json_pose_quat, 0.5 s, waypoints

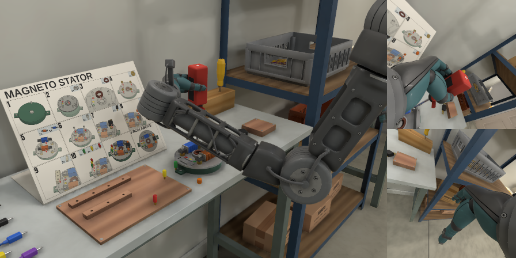R 384 -29 108, 0 0 -100, 100 1 0, 96, tips 15 -12 123, 21 106 124, 4 106 125, -13 107 122. L 441 507 229, 38 -92 -10, -92 -39 10, 34, tips 0 -22 122, 22 -70 126, 4 -73 126, -13 -75 123. Base. Camera -503 779 529, 88 -25 -41, -27 -96 1
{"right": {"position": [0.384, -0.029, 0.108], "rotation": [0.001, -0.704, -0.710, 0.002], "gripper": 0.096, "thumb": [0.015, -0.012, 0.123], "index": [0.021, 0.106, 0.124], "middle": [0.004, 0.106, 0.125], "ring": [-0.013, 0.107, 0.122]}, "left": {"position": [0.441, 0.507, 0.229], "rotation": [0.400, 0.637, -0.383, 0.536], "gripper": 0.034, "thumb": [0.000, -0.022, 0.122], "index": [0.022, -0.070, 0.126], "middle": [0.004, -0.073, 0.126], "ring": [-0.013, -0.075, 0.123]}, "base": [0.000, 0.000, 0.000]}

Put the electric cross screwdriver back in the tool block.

{"right": {"position": [0.384, -0.029, 0.109], "rotation": [0.000, -0.707, -0.707, 0.000]}, "left": {"rotation": [0.397, 0.638, -0.386, 0.535], "gripper": 0.019, "thumb": [0.014, -0.066, 0.103], "index": [0.020, -0.046, 0.118], "middle": [0.004, -0.058, 0.121], "ring": [-0.013, -0.069, 0.122]}}
